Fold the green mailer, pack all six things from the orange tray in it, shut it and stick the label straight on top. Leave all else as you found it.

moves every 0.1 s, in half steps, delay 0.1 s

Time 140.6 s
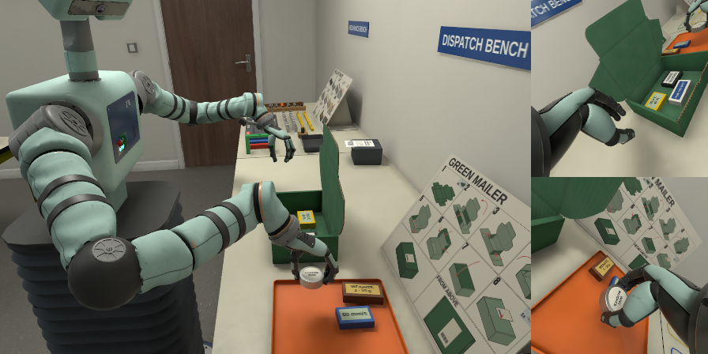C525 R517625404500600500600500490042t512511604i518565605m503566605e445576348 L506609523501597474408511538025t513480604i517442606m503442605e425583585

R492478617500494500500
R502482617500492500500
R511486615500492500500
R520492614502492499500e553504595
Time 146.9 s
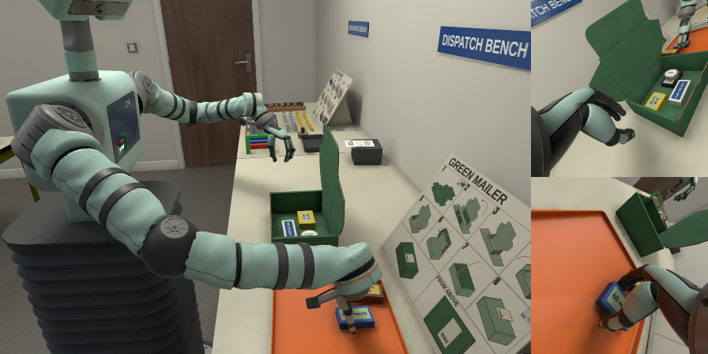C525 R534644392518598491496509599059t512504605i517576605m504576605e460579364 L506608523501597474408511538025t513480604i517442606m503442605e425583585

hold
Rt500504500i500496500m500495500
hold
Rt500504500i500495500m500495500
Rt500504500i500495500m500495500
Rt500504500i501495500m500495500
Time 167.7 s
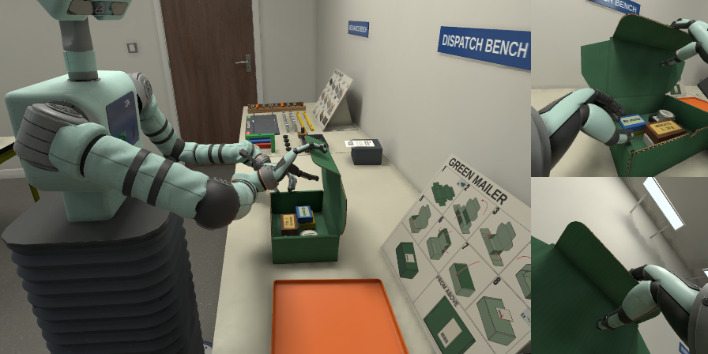C525 R528592468597523501523403501071t513501606i518589604m504582605e471580397 L506626504512556418402520499025t512480604i517442606m503443605e410611565

R465520494
R466524498501500507500 Lm499501500
R470528503501500514500 L498510501501500504500m499501500
R477534503501500517500e491516502
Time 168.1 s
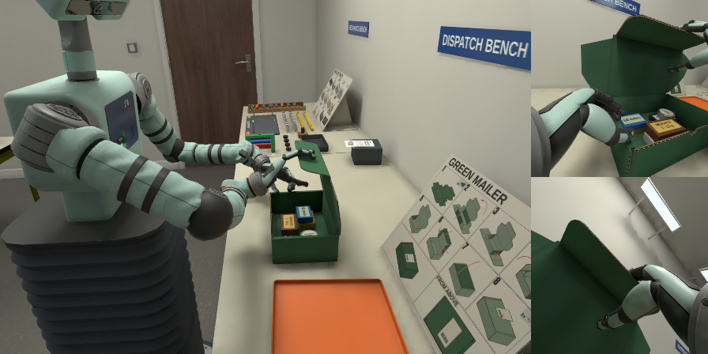C525 R520596468597524501524403501071t513501606i518589603m504582605e469585396 L506627504512556418402520499024t513478604i517442606m504441605e410611565

R481538502499500516500t500501500m500498500 Lt497502501
R491542502499500511500t500502501i500497501m500494501 Lm498502501
R504542502t500503501 L500510500t497503501
R508532501501500504500t500499500i500497501
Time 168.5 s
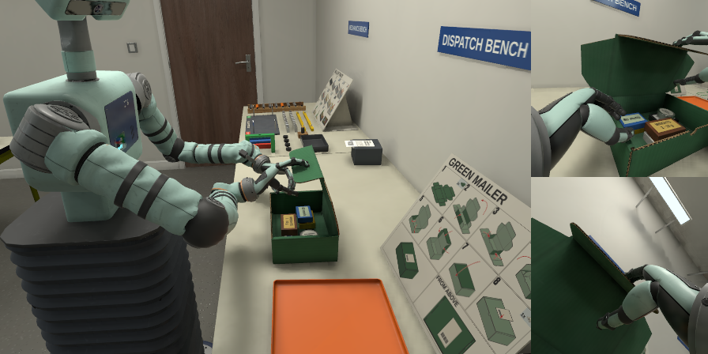C525 R515604468595533501533405501075t513502606i518590603m503590604e466589396 L506627504512556418402520499024t513478604i517442606m504441605e410611565

R506518501t500499500
Rt500499500i500497501 Lt497504500
Lm498502501
Rt500502500i500497501 Lt496504500
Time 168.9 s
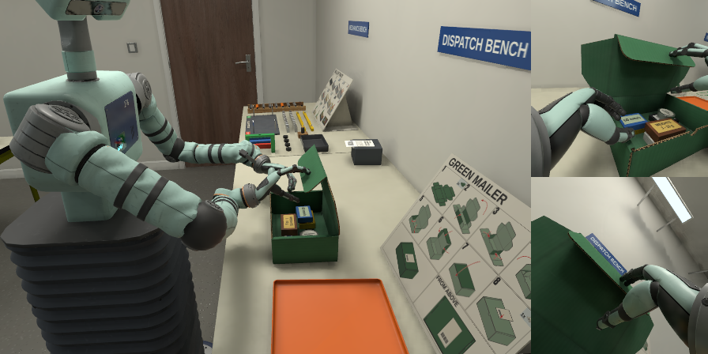C525 R516608468594533501533406500075t513502606i518589604m503590605e465591397 L506627504512556418402520499025t513479605i517442606m504442605e410611565

Rt500503500i500497501m500490501 L500498500500500500500m497502501
Rt500504500i500496501
Rt500504500i500496501m500490501 L500502500
Rt500505500i500494502 Lm499500500
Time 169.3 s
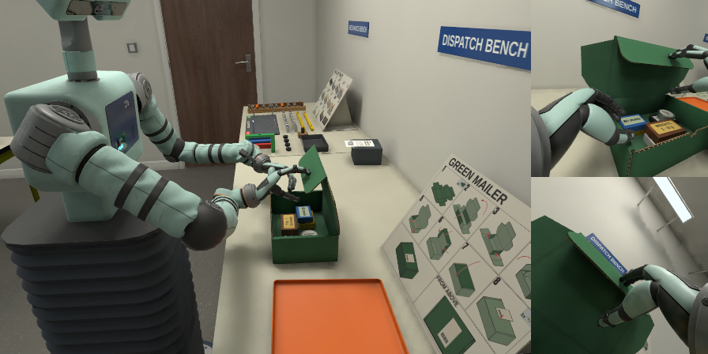C525 R516608468594534501534406500070t513505607i518587604m503587605e465591397 L506626504512556418402521499026t512481605i517442606m502443606e410611565

Rt500505500i500493503m500492501
Rt500505500i500493502 L499498498500500500500t498501500
Rt500505500i500493502 Lm499499500
Rt500505500i500494502m501494500 L500498500t499500499
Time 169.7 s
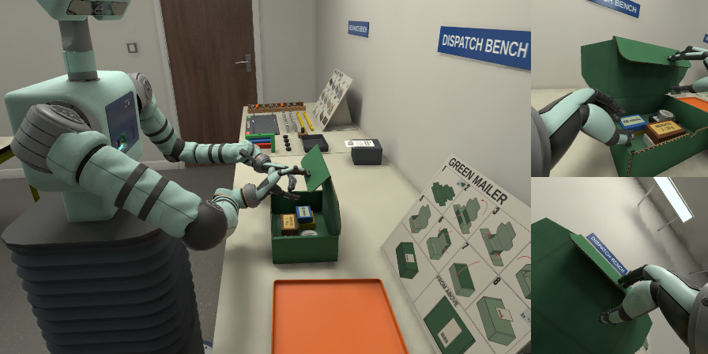C525 R516608468594534501534406500060t513510607i518583606m503583606e465591397 L507626504512556418402521499026t511481605i517442606m502443606e410611565

Rt500505500i500493502m501494500 Lt500500499m501498499
Rt500505500 L499498498
Rt500505499i500493501m500495500 Lt500499500m500498500
Rt500505499i500493501m500496500 Lt500499500m501499500
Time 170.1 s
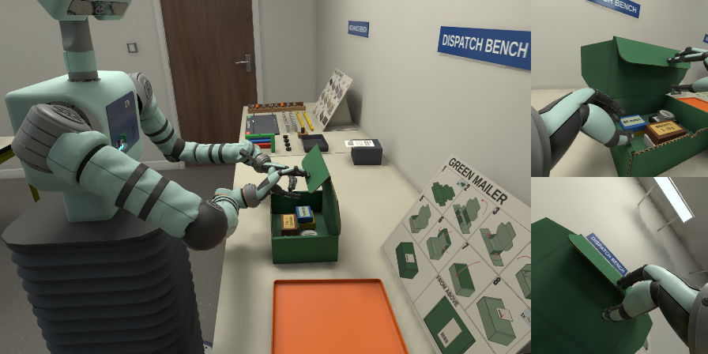C525 R517608468594534501534406500051t513516607i518579607m504579606e465591397 L507626504512556418402521499027t511481604i517442606m502442605e410611565

Rt500504499i500491500m500497500
Rt500504500i500490500m500498500 Lt501499500m501500500
R483498498t500501500i500493499m500498500 Lt501505500i500494499m500494500
R456492496t500494500i500498498m500498500 Lt501511500i500488499m500489500
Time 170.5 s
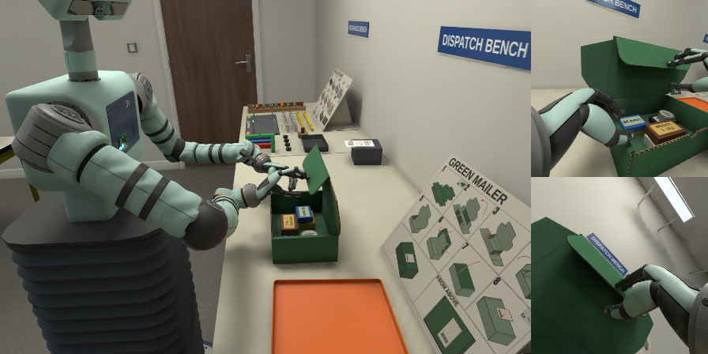C525 R517608468594534501534406500040t513521606i517571608m504576606e465591397 L507626504512556418402521499027t512481604i517442606m503441605e410611565

R437486481t500487499i500506498m500498500 L497488502501500502500t501513501i500487500m500487501
R430480455t499486499i500505498m500498500e479516453 L495474509501498504500t500510500m500491500
R443478436515500503500e477510437 L499458518497488502500t500505500
R469478420536500507500 L510446523488474501500
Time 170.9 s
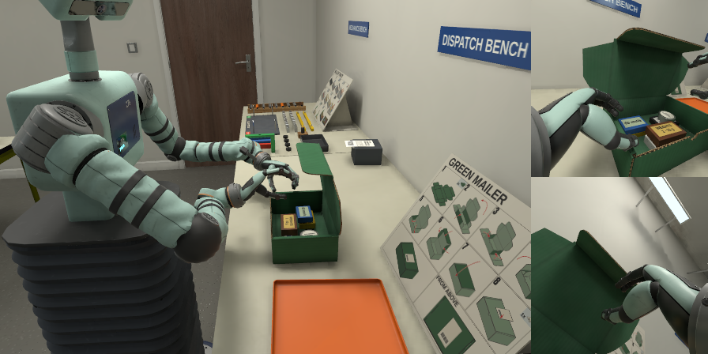C525 R505606464594535501535406500048t513512605i517572607m504573606e462594390 L507624505512556418402519499050t513492605i517429605m503429605e410610567

R496480420553502512500e451520424 L517444522482462499500
R520486431562500515500e441530437 L522452521479454499500
R535490440568500516500e436534451 L526460523476448498500
R538490445568500516500e436534463 L527462525474446500500
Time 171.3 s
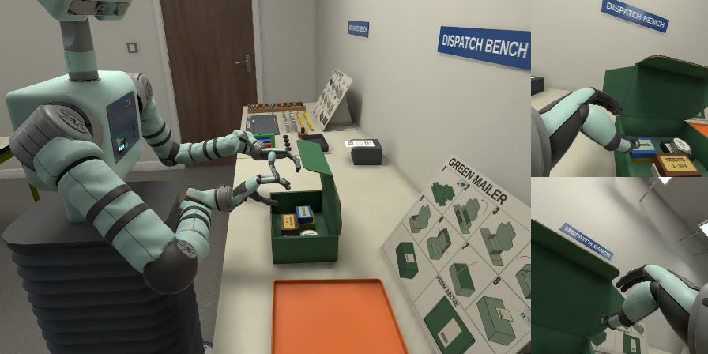C525 R504602449590541516544416468053t512507605i517572606m504573606e452598375 L511613511533546418406517471053t513494604i517428606m503427605e406615560

R540490447568500516500e436532473 L526464523474446500500e497542366
R541492448569500515500e438534482 L526464520474444500500e508526380
R541492448571500516500e438534492 L525464519477448500500e517512401
R539492449569500517500e441534502 L521468517480454500500e521504416
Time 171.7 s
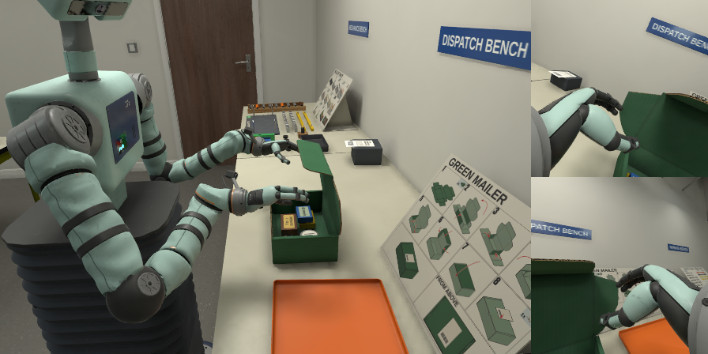C525 R513601438584539537554449433053t512507605i517572606m504573606e439605368 L518605517564531430425507434053t513494604i517428606m503427605e405624535

R537492453562500515500e449532512 L514476512487466500500e519500440
R532494460555500513500e459530519 L506488505494484499500
R521494471539500508500e472522516
R507496489518500504500
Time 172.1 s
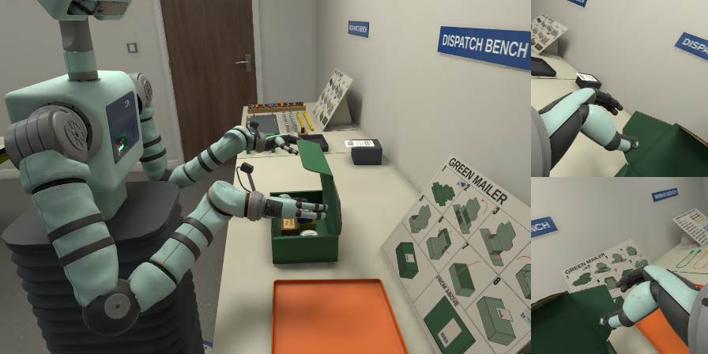C525 R521600428579528554558493419053t512507605i517572606m504573606e428612370 L522600520579525444443500418053t513494604i517428606m503427605e408624523

hold
hold
hold
hold
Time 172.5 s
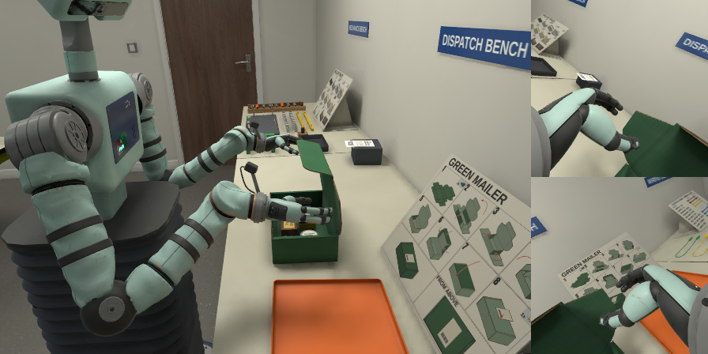C525 R523600427579525556558500419053t512507605i517572606m504573606e426613371 L522600520579525445443500418053t513494604i517428606m503427605e408625523

hold
R497496502 L497496502
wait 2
L498498501
hold
R501498502 L502498499
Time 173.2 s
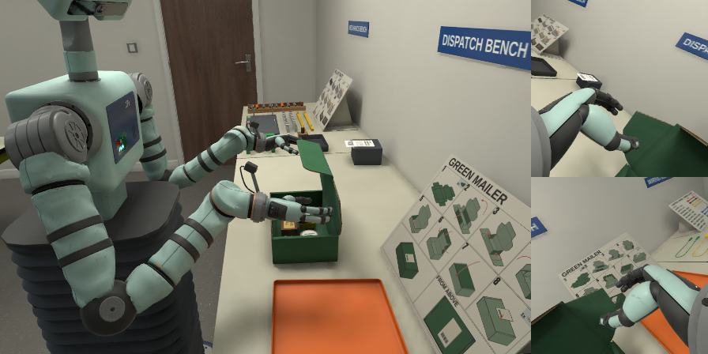C525 R522600427579525556558500419053t512507605i517572606m504573606e426613371 L522600520579525445443500418053t513494604i517428606m503427605e408625523

R517502512e510506523 L519502488e517496502
R537506525e517512545 L537506476e532494508
R549508530e521516560 L546510472e542492515
R549510530e519516564 L548510470e542490518
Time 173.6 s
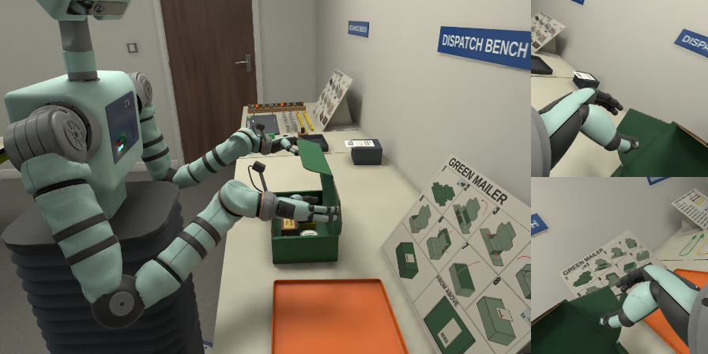C525 R528601431579525557558500419053t512507605i517572606m504573606e428615376 L527601517579525445443500418053t513494604i517428606m503427605e412624524

R536508530e515512562 L538506471500498500500e536490510
R522504528499504498500 L524504472500496500500e524492499
R506502524500512497500 L504502476500488500500e510498480
R495500519502520499500e504508548 L493500481500480500500e499500463
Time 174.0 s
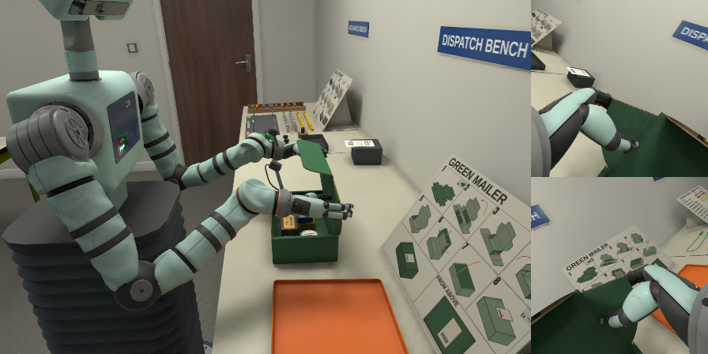C525 R536603437580524555556500417053t512507605i517572606m504573606e432617389 L535604511581525447445500416053t513494604i517428606m503427605e419622525

R490498513500524500500e501506550 L489498486500478500500e495500458
R489498509500526500500e498506552 L491498492500476500500e497498460
R491500507500526500500i501498500 L491500492500474500500i501502500e499498463
R490500510500526500500i501497500 L490500490500474500500i501503500e501496469
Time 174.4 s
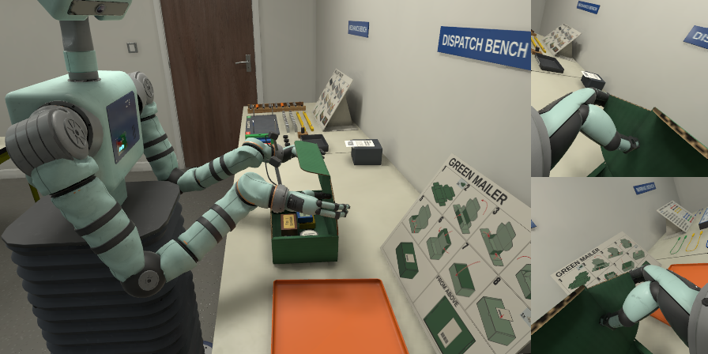C525 R534604439589524539541500409055t512507605i517575605m504573606e431619399 L534604509589525462461500408055t513494604i517425605m503427605e418622518

R490498510500526500500t501501500i501499500 L490498490500476500500i501504500e504496472
R490498510500522500500t501507499i500495500m500497499 L490498490500478500500i500505500e504496476
R492498509500514500500t501512499i500491500m500496499 L492498493502486499500i500506501e505496486
Rt501513499i499489501m500495499 L495496494502494499500i500507501e504498495
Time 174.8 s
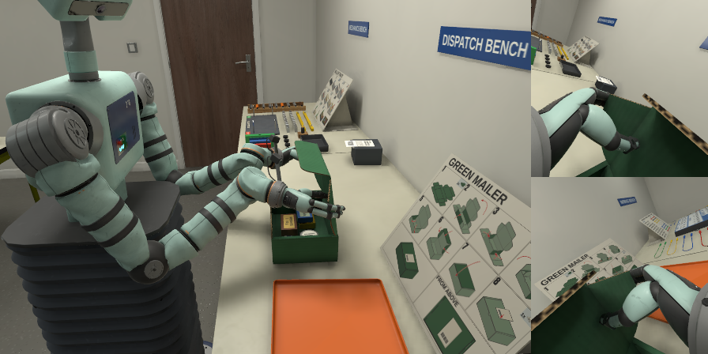C525 R533604439594524524525500403052t513510604i518577605m504571605e430619410 L532604508594525477477499403055t513494604i518424604m503427605e419621512

Rt500494500i500496501m500502500 L496496495500498500500
Ri500498501 Li500507501
Rt499493501i500494501m500500501 Lt500501500i500505501m500499500
R491498507498490501500t500493500i500498500m500504500 L491498492501510502500t500507500i500498501m500493500e495504519
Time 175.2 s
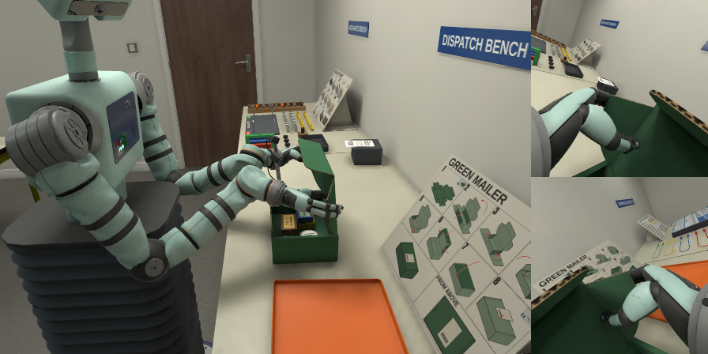C525 R532604440594524523524500403051t513509604i518575605m504571605e430619411 L532604508595524479478500402054t513494604i518427605m503427605e419621512

R477498513500476503500t500490500i500504500m500509500 L477498487500524503500t500512500i500491501m500488500e486510551
R468498517498470504500t500485500i500513500m500515500 L468498482501532504500t500516499i500484499m500484500e482510575
R466498518498468504500t500483498i499519497m500518499 L465498481502534503500t500517495i500480494m500482497e482506575
R466496518498466504500t500482494i499521492m500518496 L467498483502534503500t500517492i500477488m500483493e483502569
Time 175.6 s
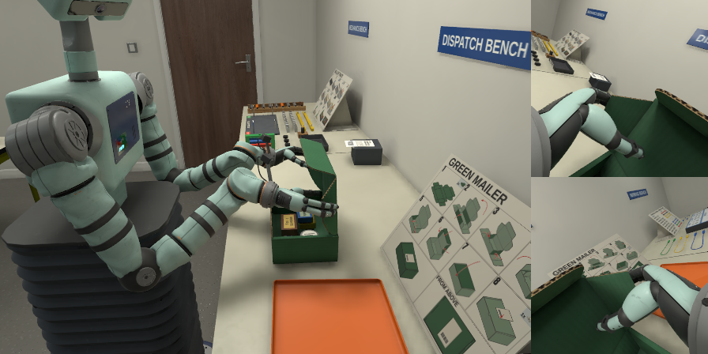C525 R527604443589527538540500408074t513497605i518585605m504582605e427621405 L527604505589526463461500408081t512507604i518413605m503414605e416623521

R467498516498466504500t501483492i499521488m500517493 L468498484504534505500t501513493i499481488m500487493e483498566
R467498513497468502500i500516489 L468496484504532505500t500507495i500487490e488494563
R471496512497472502500t499493496i501512490 L470496488502528503500e492492559
R477496513497474502500t499498498i501506493 L476496488502526503500t502501499i501499499
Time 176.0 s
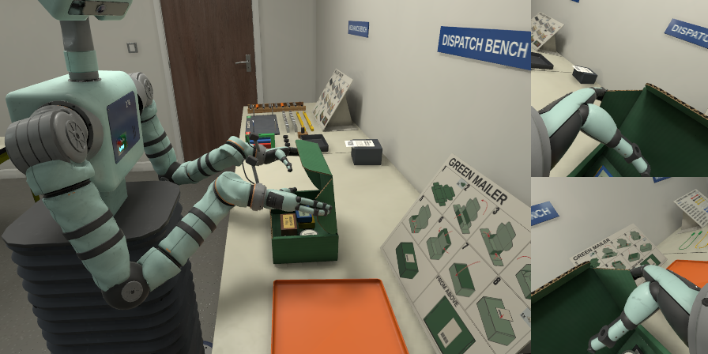C525 R520605446576530558560500420081t514478598i516607594m504600599e424621394 L520605501577530443441500419081t513522596i517390591m503399598e412623535

R481496512497476502500i502502496m500501499 L480496487504524505500t500501500i501503502
R483496511496476505500i502498498 L485498487504524505500i501506505
R486498511495476504500i502496501 L487498487504524502500t499501499i501508505
R488498514497480502500i502495503 L489498486504520502500t499500500i501508506
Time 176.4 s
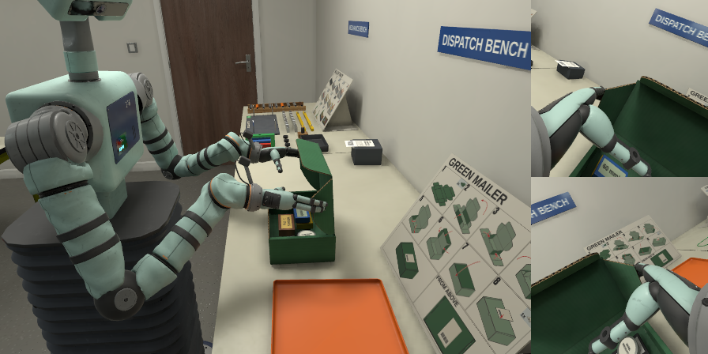C525 R516605449563534570574500433081t513477596i518610589m504603597e424619385 L516605498564533431427499431081t513523596i517391591m503398598e412620546

R491498515497484502500i501494504 L492500483504516505500i501508505
R492498516497484502500i500494505m500496502 L494500482504516505500i501506504
R495500516497484502500i499495505m500494503 L495498484504516502500i500506504m501502501
R497500512497490502500i499494505 L496498488i500507504m501502501
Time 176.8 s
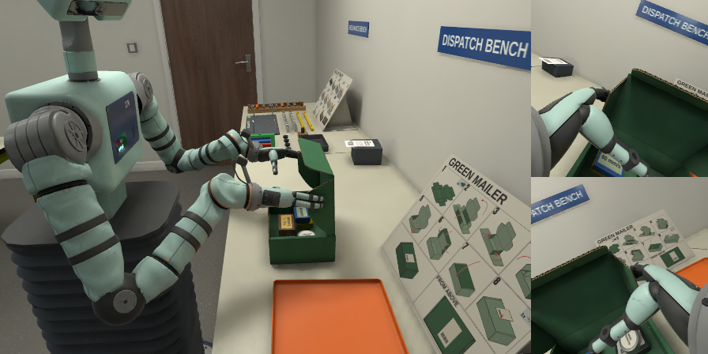C525 R514605453554536576582500442081t513477596i519606593m503604597e427617380 L514605495555537425419500441081t512523596i518396595m503397597e414617553

Ri499494505m500495502 L498500494501504502500i500507504
Ri499494504
Ri499494504 L499498498500502500500i500506503
hold
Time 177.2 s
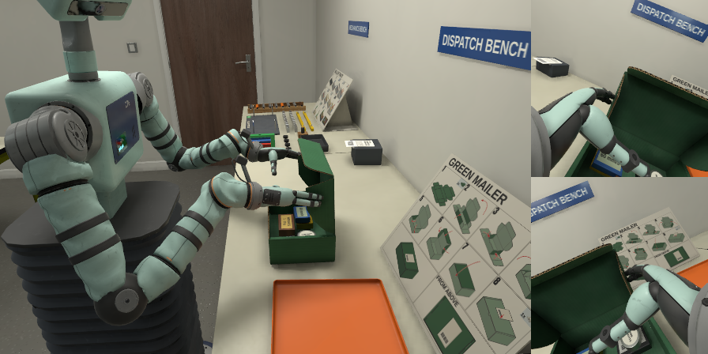C525 R514605454552537577583499444081t513478596i518603596m503600599e428616379 L513605494553538424418500443081t512523597i518398597m504399598e415616554

Ri499495503m500502499
R498500494t500502502i500492505m500497503e503492488 L498498504t501497502i500507504m499504503e503492513
R493498478498498501500t500508505i500488507m500492506 L493498523503502500500t501491505i500511507m499510506
R489496460487498500500t500511506i500485507m500489506 L489496539512502499500t500488507i500512507m500512507
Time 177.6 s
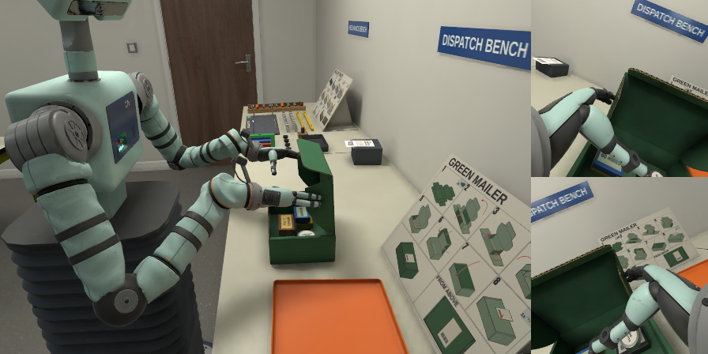C525 R513605452552538577583499444081t512479597i518600599m503599600e428616378 L513605495552538424418500443081t513522597i518401598m504400600e415616556

R489490453465498497500t500510505i500484506m500488504 L488490547535502496500i499505502m500513504
R490484452447496493500t500507503i500498500m500488501e523464452 L490484549555504493500t500494503i500498498m500512502
R492482451434496493500t500504502m500490501e532456450 L491480547565504493500t500492502i500495496m500511500
R492482451428496492500t500508502i500506498m500489500e533456457 L491482547571504493500t500489501i500494496m500511500
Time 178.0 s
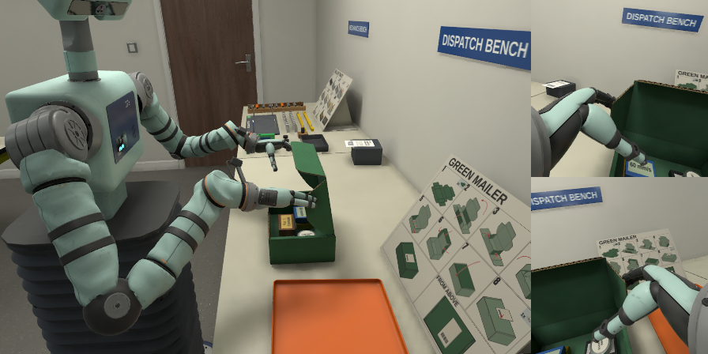C525 R512604442552557564584481449081t512490603i518588604m503584605e429611369 L511604506553558437417520448081t513511603i518408603m503416605e415609566

R493482452428494492500t500509501i500504498m500494500e531456461 L493482546572506492500t500490501i500495497m500505500
R496478455428486492500t500509501i500503499m500495500e533446457 L497476545571512493500i500496497m500505500
R502470460434476496500t500504500e538426448 L502470539565524495500t500495500i500497497
R512462470443462501500t500504500 L512464529557538502500t500493500i500509503m500503500
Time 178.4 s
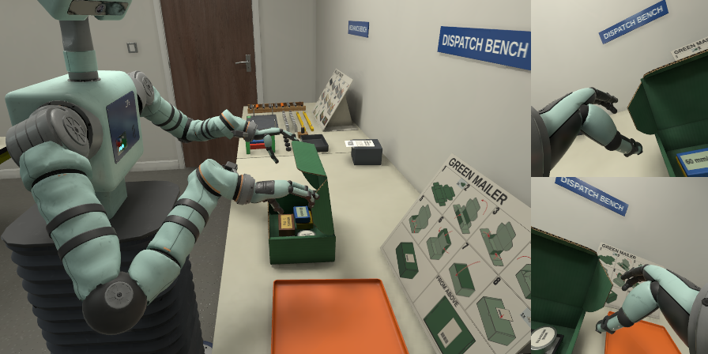C525 R511600431552580530585453475073t512499605i518594602m503576605e436600359 L510600517553580471415546473072t513500605i517406602m503424605e420597578

R523456484457448510500t500504500 L524456514545552509500t500499500i500506502m500501500
R532450496471438518500 L532450503531562517500t500499500i500509502
R536446505482434522500t500506501i500494503m500497500 L536448495520568523500i500509500
R543448513489432521500t501500500i500498501m500499500 L541448488512568521500i501508499
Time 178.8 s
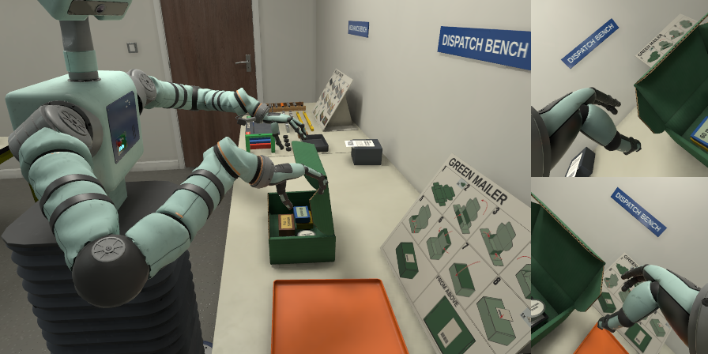C525 R516592428535591521588460525069t512503605i518594601m503575605e445575347 L516593520536591480411540524063t513497605i517417606m503426605e429570589

R552456521491430515500t500500499i500493503 L551452481508568514500
R558464526492434506500t500499499i500490502m500501500 L558464473508568507500t500489500i500499501m500503500
R556478530496442498500i500489502 L554480466504560499500t500499500i500497500m500500501
R542490528499456496500i500492501 L541490468501544494500t500501500i500502500m500499500
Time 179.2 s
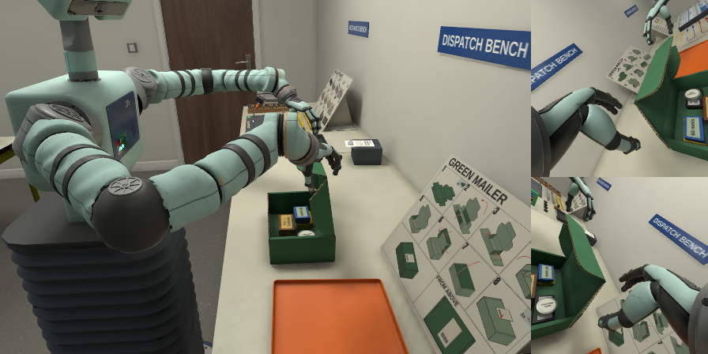C525 R527585433515596525567471568063t513504604i518585605m503574605e455557349 L527585515515596475432529567055t513492605i518422606m503427605e442554585

R518494517502478496500i500494500 L517494482501522494500
Ri500495500 L499496493500506497500
Rt500501500i500497500 L493494498
R494496499499500498500t500500501i500497500
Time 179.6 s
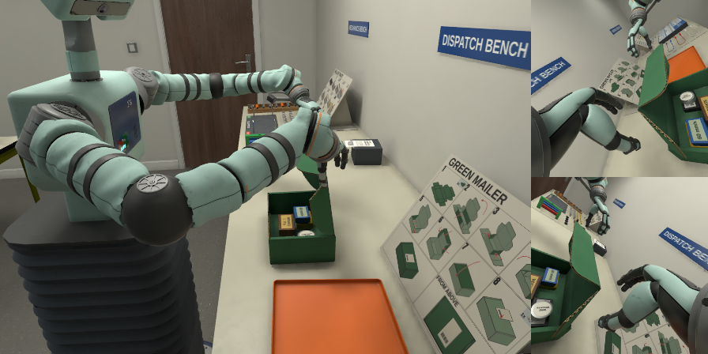C525 R531584436513595528556470577059t513504604i518577605m503574605e460558355 L531585512514595473443530577058t512495605i518425606m503425605e450558579

hold
hold
hold
R494512515500492497500t500500499 L491512485500502497500
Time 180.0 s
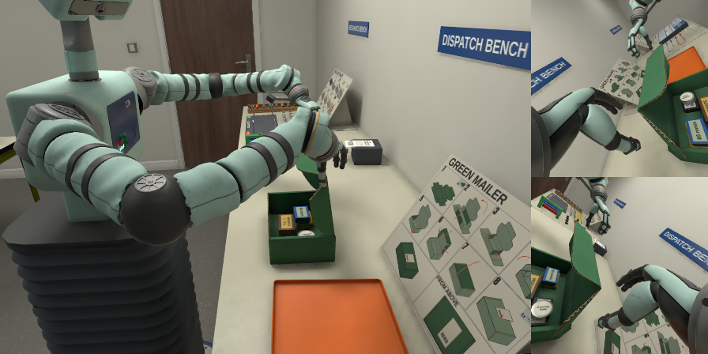C525 R531584436513595527555470578058t513504605i518575605m503574605e460558355 L531585512514595473443530577058t512496605i518425606m503425605e450558579

R489528529498486494500 L485528474500504497500
R493538523498490494500 L490538480
R499544511 L498544491
R501544507501506502500 L499546493500494500500
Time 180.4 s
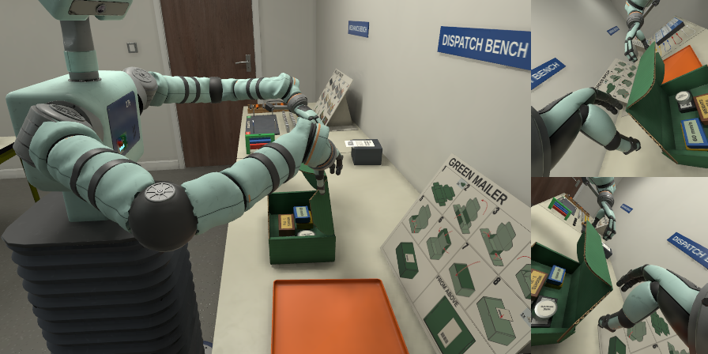C525 R530591440514595527549469582058t513504604i518575605m503574605e461562358 L529592508514595473445531578058t513496605i518425606m503425605e450561578

R496540505502514503500 L497540492498486501500
R489526509505526506500 L491524489498478504500
R483510513506536508500 L486510485496472505500
R477504520506536505500 L480504480494470502500
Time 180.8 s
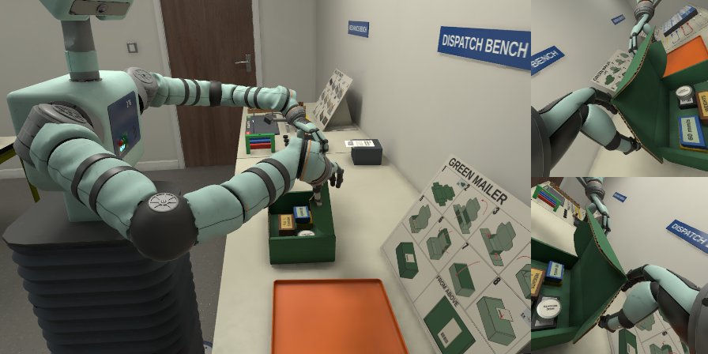C525 R530599442514595528562470573058t512504604i518574605m503574605e460566358 L529599506515595474435530570058t512496605i518425606m503425605e449565578

R475504527506530501500 L476502473494474499500
R478504530502516493500 L477502470496486495500
R479504532500502487500t502500501 L478504469499500488500
R471512525498492484500 L470512475502508483500t502499500
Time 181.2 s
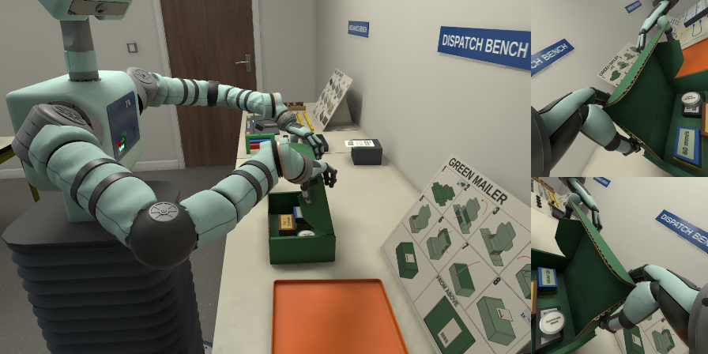C525 R525600448521594527572466560058t511503604i518574605m503574605e460570358 L525601501521594473426534558059t511497604i518425606m503425605e447565579

R461522518497488482500t503501501 L461522482504510482500t502495500i500501500m500502500
R456528509498490481500 L457530490503510480500t502489500i500505500m500504500
R455534504498492481500t504503500 L458536495503510480500t502483500i500509500m500505500
R460542503497492482500t502504500i500496500m500498500 L459542496504508482500t501489500i500507500m500503500
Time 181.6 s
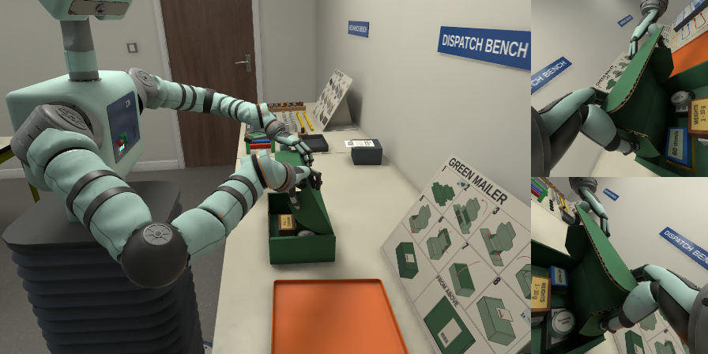C525 R518606450532591528563458566060t511502605i518575605m503574605e455578358 L517606498533591473436542564055t512494604i517426606m503427605e442572581

R467544503497492482500t502510500i500492500m500496500 L464544500504508482500i500507500m500503500
R470544500495488481500t501515500i500489500m500495499 L470546500505512481500t500499500i501505500m500501500
R475540497493486481500t501511500i500493500m500497499 L477544503507514482500t500501500i501503500
R483530488493486485500i500493500m500497500 L485532509507514487500m500499500
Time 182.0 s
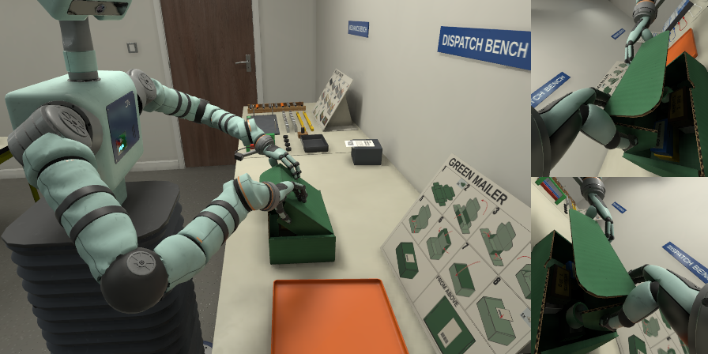C525 R511615451542586528550452572051t512508605i517572605m503570605e447587356 L510615497543586473448549570048t512490605i517428605m503430605e434581582

R491518482493490491500t500502500i500495500 L492520516508512491500t499500500i500501500
R497508487495494496500t499500500i500496500m500500501 L497508512i500501500
Rt499499500i501497500 L498500504502502499500t501500500m500499500
R499498498500500500500t500499500i501498500 Lt501505500i500498500m500496500
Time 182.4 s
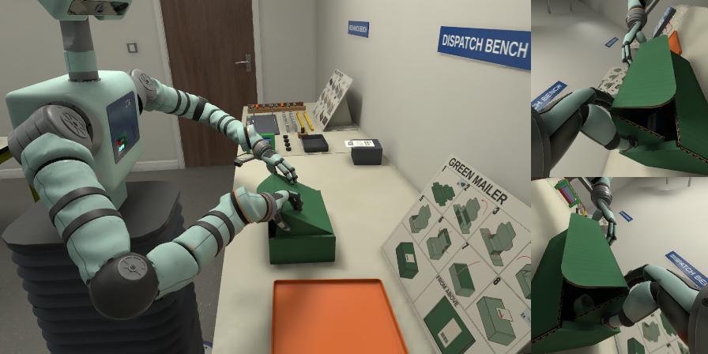C525 R510618448546584528543452576049t512508605i517571605m503569605e444587354 L509619500547584473455549575051t511491605i518427605m503430605e432579584

R497498500t500498500m500501500
Rt501499500i500499500 Li500498500
R496496498t501499500
R490480490t501496500i500502500m500504500
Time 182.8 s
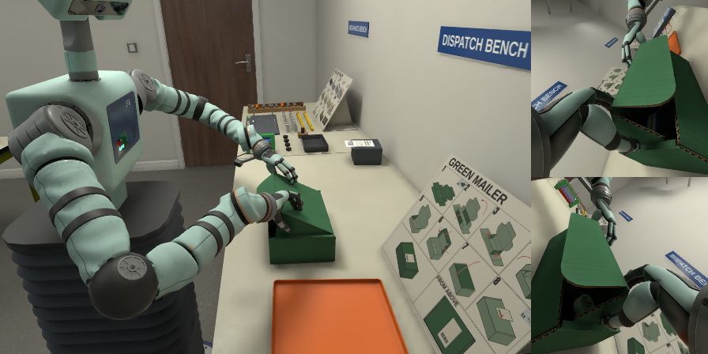C525 R510618448546584528543452576050t512507605i518571605m503570605e444587354 L509619500547584473456549575058t512496605i518425605m503426605e432579584

R484460482500506503500t501491500i500508500m500509500
R480450487500522510500t501489500i500512500m500513500 Li500501500
R478448502502540519500t500491500i500511500
R481450512503552523500i500506500
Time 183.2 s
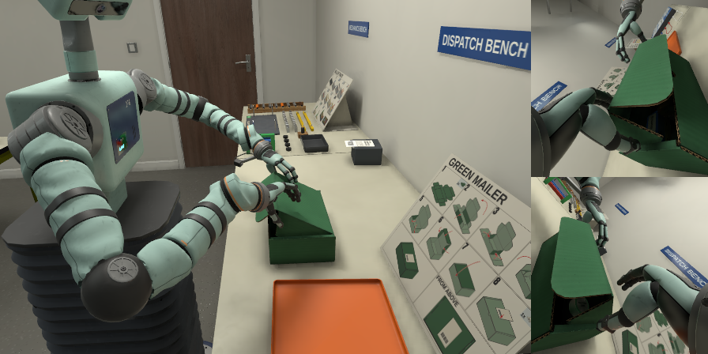C525 R506611445544587523554454571069t513498605i518580605m503580606e443586351 L509619500547584473456549575058t512496605i518425605m503426605e432579584

R485456519502556526500t500498500e537540570 Li500501500
R485466529502558526500m500501500
R486478541502558526500 Li500502500
R487500558501554524500
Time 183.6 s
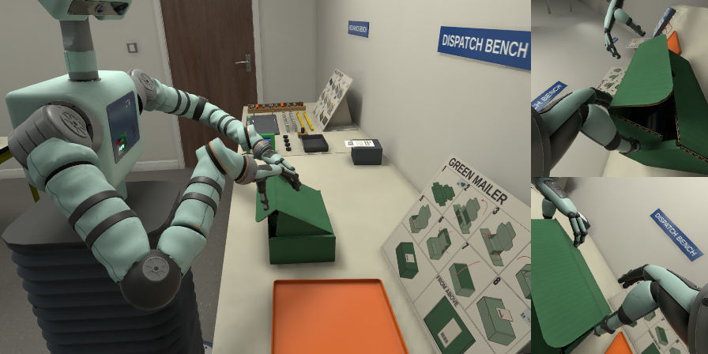C525 R503603450533594509585466540076t513495605i518584605m503583605e449595366 L509619500547584473456549575058t512496605i517425605m503426605e432579584

R487518571500550523500
R488522570499544518500
R490520559501534514500
R491512535501520507500 Li501502501
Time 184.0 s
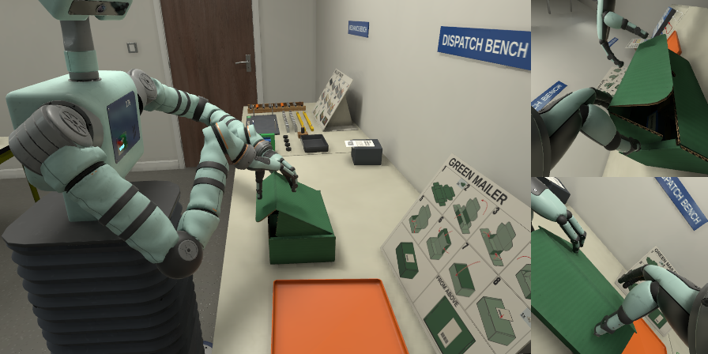C525 R500607464519598501598481507076t513495605i518584605m503584605e451606396 L509619500547584473456549575058t512496605i517425605m503426605e432579584

hold
hold
hold
hold
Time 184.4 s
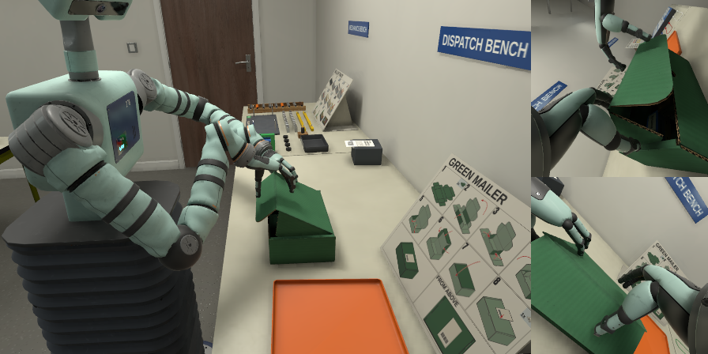C525 R500608466517599500599483501076t513495605i518584605m503584605e449608405 L509619500547584473456549575058t512496605i518425606m503426605e432579584

hold
R506516498501500502500 Li500502500
R513534497e513490475
R516534498499500498500e515488473 Li500503499
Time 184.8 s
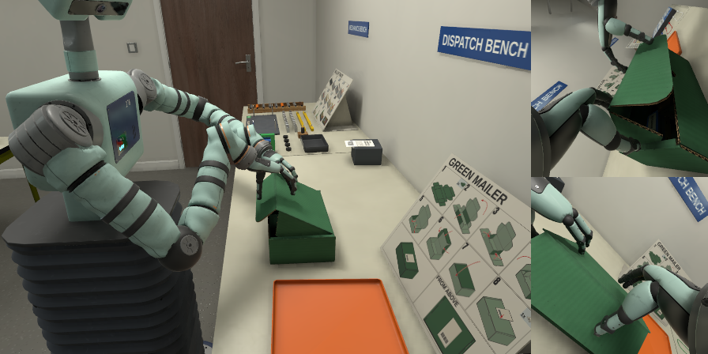C525 R501611467516599500599484501076t513495605i518584605m503584605e450608404 L509619500547584473456549575058t512496605i518425606m503426605e432579584

R516526498500500497500e511490479
R516520498
R518516497501500504500 L497496500
R520516497501500507500t500502500 L498492507i500499500
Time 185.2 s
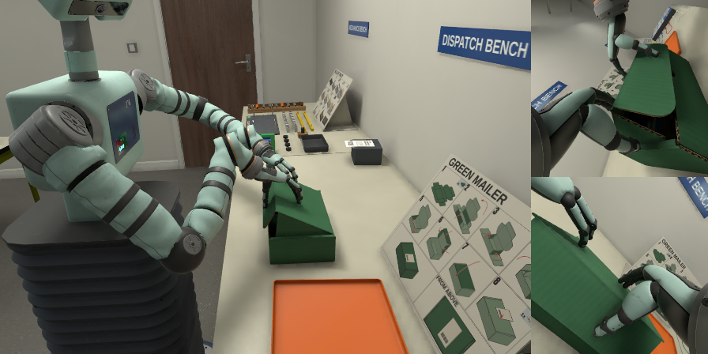C525 R505617467516599500599484501078t513493604i518584605m503584605e452606400 L509619500547584473456549575057t512496605i518427605m503426605e432579584

R520516497 L500488513
R512518499499500493500 L498486514i500498500
R499520498501500482500t500505501 L498486514
R489522499502500476500t500506501
